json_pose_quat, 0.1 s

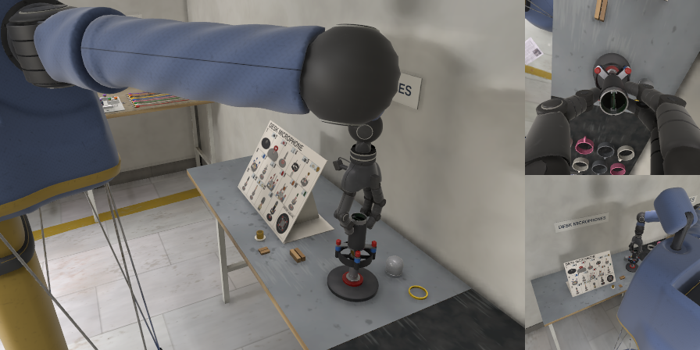R 637 -502 204, 2 0 -100, 100 3 2, 36, tips 0 -30 177, 15 28 178, -15 29 178. Base. Camera -54 -1106 797, 49 74 -45, 82 -57 -3
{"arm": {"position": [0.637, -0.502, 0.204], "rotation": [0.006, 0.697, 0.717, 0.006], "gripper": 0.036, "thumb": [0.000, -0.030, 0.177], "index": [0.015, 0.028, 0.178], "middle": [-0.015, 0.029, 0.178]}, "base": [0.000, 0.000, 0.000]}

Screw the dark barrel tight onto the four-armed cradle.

{"arm": {"position": [0.638, -0.502, 0.203], "rotation": [0.007, 0.698, 0.716, 0.006], "gripper": 0.040, "thumb": [0.000, -0.032, 0.177], "index": [0.015, 0.031, 0.178], "middle": [-0.015, 0.032, 0.178]}}
